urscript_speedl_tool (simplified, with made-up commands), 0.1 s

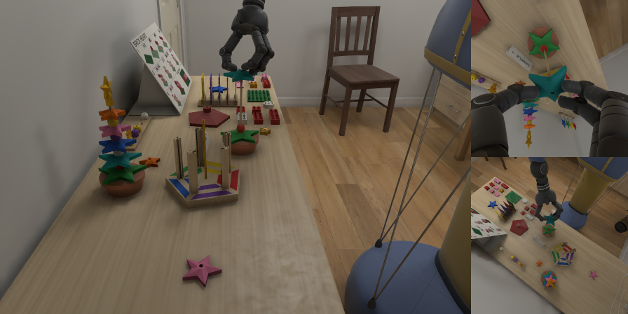R 15 270 965, -19 88 -45, 75 -17 -64, 34, tips 0 -29 159, 15 30 160, -15 26 159. Camera 1245, 0 49 87, 100 0 0

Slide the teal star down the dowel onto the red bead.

speedl(in_tool([0.055, -0.021, 0.106, 0.00, 0.00, 0.00]), a=5)
rq_move(222)
set_thumb([0.000, 0.000, 0.000])
set_index([0.000, 0.000, 0.000])
set_middle([0.000, 0.000, 0.000])
